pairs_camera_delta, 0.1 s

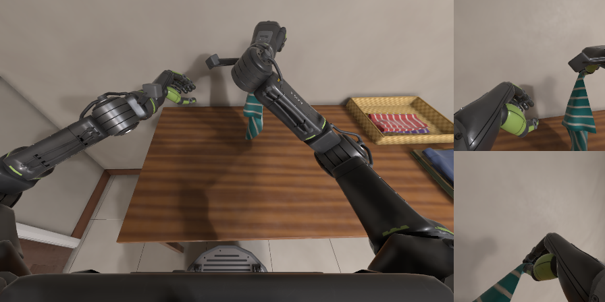R 114 -301 491, 32 -18 93, 15 -96 -24, 0, tips 13 38 125, 20 48 125, 3 47 125, -13 47 122, -28 49 109. L -107 -174 492, 63 1 78, 16 98 -14, 24, tips 15 -27 124, 21 -66 126, 4 -67 126, -12 -67 122, -27 -69 109. Base. Head 0 52. Camera 1354, 0 -62 -79

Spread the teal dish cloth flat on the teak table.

R: position x=+5 y=-3 z=+1 rotation rx=+0.2 ry=+3.4 rz=+0.9 thumb thumb_x=+3 thumb_y=+21 thumb_z=-9 index index_x=+0 index_y=-11 index_z=-4 middle middle_x=+1 middle_y=-4 middle_z=-2 ring ring_x=+0 ring_y=+0 ring_z=+0 little little_x=+0 little_y=+0 little_z=+0 | L: position x=+2 y=+8 z=+7 rotation rx=-0.8 ry=+2.0 rz=-4.8 grip=+1 thumb thumb_x=+0 thumb_y=+0 thumb_z=+0 index index_x=+0 index_y=-1 index_z=+0 middle middle_x=+0 middle_y=+0 middle_z=+0 ring ring_x=+0 ring_y=+0 ring_z=+0 little little_x=+0 little_y=+0 little_z=+0 | base forward=+0 left=+0 turn_left=+0.0 | head pan=+0.1 tilt=-0.1
